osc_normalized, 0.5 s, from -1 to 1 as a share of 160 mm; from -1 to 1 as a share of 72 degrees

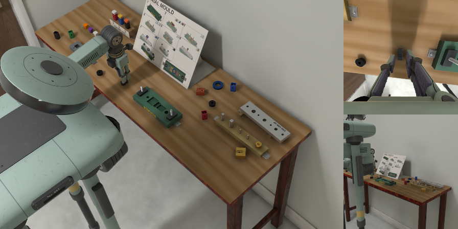R 566 403 57, 6 8 -99, 8 -99 -7, 27. Base. Camera -108 -880 1437, 37 53 -76, 75 -66 -9

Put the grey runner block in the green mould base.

[0.016, 0.019, -0.157, -0.044, 0.039, -0.002, 0.56, 0.000, 0.000, 0.000]
